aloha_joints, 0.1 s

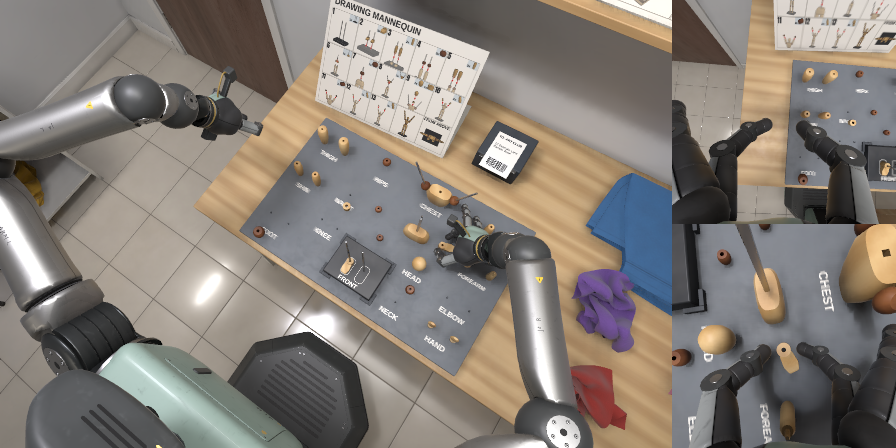R joints 89 38 -101 74 -57 24 136, 645 -161 44, 5 50 -86, 100 -9 1, 29, tips 0 -24 145, 23 102 129, 0 22 147, -23 103 129. L joints 138 61 -123 113 -70 1 -131, 590 348 262, 50 -1 -87, -1 -100 0, 27, tips 0 23 145, 23 -102 129, 0 -21 147, -23 -102 129. Torso joints 651. Base. Camera 304 -163 1049, 22 25 -94, 55 -83 -9
[2.401, 1.068, -2.153, 1.969, -1.221, 0.018, -2.287, 0.21, 0.000, 0.023, 0.145, 0.023, -0.102, 0.129, 0.000, -0.021, 0.147, -0.023, -0.102, 0.129, 1.548, 0.670, -1.758, 1.287, -0.994, 0.424, 2.367, 0.23, 0.000, -0.024, 0.145, 0.023, 0.102, 0.129, 0.000, 0.022, 0.147, -0.023, 0.103, 0.129, 0.651, 0.000, 0.000, 0.000]

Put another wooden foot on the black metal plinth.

[2.401, 1.069, -2.153, 1.969, -1.221, 0.018, -2.287, 0.22, 0.000, 0.024, 0.145, 0.023, -0.102, 0.129, 0.000, -0.021, 0.147, -0.023, -0.102, 0.129, 1.537, 0.670, -1.758, 1.285, -0.987, 0.419, 2.363, 0.23, 0.000, -0.024, 0.144, 0.023, 0.103, 0.130, 0.000, 0.023, 0.147, -0.023, 0.103, 0.130, 0.651, 0.000, 0.000, 0.000]
